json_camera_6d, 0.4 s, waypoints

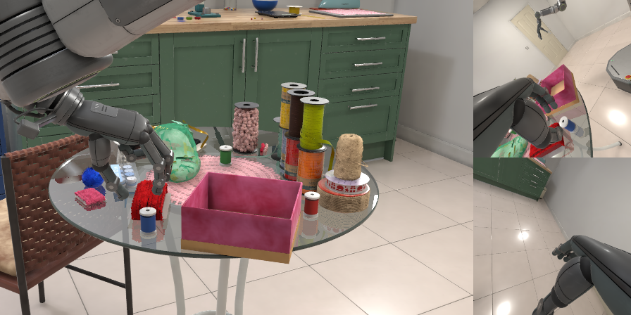R 1068 -37 767, -3 94 34, 29 -32 90, 114, tips 18 -13 147, 25 124 148, 5 125 149, -15 125 145, -33 123 122. L -161 48 908, 20 84 50, -97 22 2, 40, tips 18 -27 148, 28 -84 149, 7 -85 149, -12 -48 79, -25 -46 71. Camera 452, 3 -94 -35
{"right": {"position": [1.068, -0.037, 0.767], "rotation": [-0.956, -0.126, 0.266, 0.293, -0.320, 0.901], "gripper": 0.114, "thumb": [0.018, -0.013, 0.147], "index": [0.025, 0.124, 0.148], "middle": [0.005, 0.125, 0.149], "ring": [-0.015, 0.125, 0.145], "little": [-0.033, 0.123, 0.122]}, "left": {"position": [-0.161, 0.048, 0.908], "rotation": [0.099, 0.489, -0.867, -0.975, 0.224, 0.015], "gripper": 0.040, "thumb": [0.018, -0.027, 0.148], "index": [0.028, -0.084, 0.149], "middle": [0.007, -0.085, 0.149], "ring": [-0.012, -0.048, 0.079], "little": [-0.025, -0.046, 0.071]}}

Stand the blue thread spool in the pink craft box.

{"right": {"position": [1.068, -0.037, 0.766], "rotation": [-0.956, -0.127, 0.266, 0.293, -0.321, 0.900], "gripper": 0.114, "thumb": [0.018, -0.013, 0.147], "index": [0.025, 0.124, 0.148], "middle": [0.005, 0.125, 0.149], "ring": [-0.015, 0.125, 0.145], "little": [-0.033, 0.123, 0.122]}, "left": {"position": [-0.153, 0.097, 0.930], "rotation": [0.000, 0.496, -0.868, -0.976, 0.188, 0.108], "gripper": 0.040, "thumb": [0.018, -0.028, 0.148], "index": [0.028, -0.084, 0.149], "middle": [0.007, -0.085, 0.149], "ring": [-0.012, -0.047, 0.078], "little": [-0.026, -0.046, 0.071]}}
